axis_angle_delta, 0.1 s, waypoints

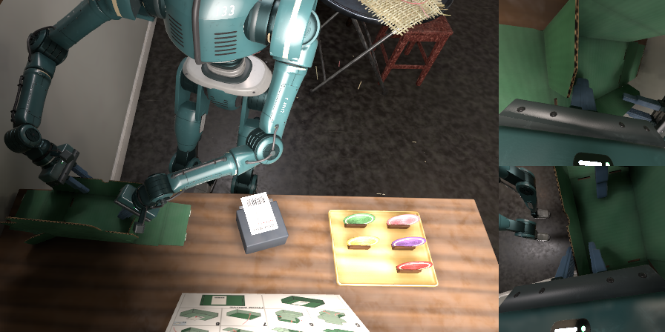R 462 -253 52, 0 48 -88, 97 21 12, 26. L 502 -123 17, 24 -59 -77, -2 -80 60, 0. Base. Camera 755 301 939, -50 -12 -86, -30 95 5

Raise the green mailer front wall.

right position: 0.9 0.1 -0.8; rotation: -0.35 0.93 -0.08 7.3; gripper: 0.0
left position: -0.2 0.1 -1.7; rotation: 0.75 0.64 0.17 1.5; gripper: 0.5
base: 0.0 0.0 0.0
